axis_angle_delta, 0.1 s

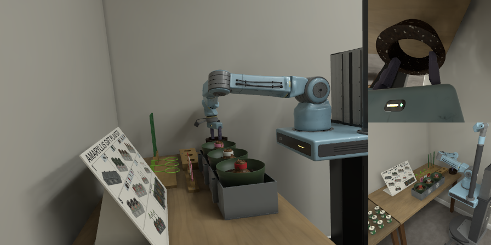R 457 -317 98, 0 0 -100, 36 -93 0, 65. Base. Camera 684 1058 369, -5 -99 -12, -99 6 -9

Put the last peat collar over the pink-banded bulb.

position: 0.0 0.0 0.8; gripper: 6.7
base: 0.0 0.0 0.0
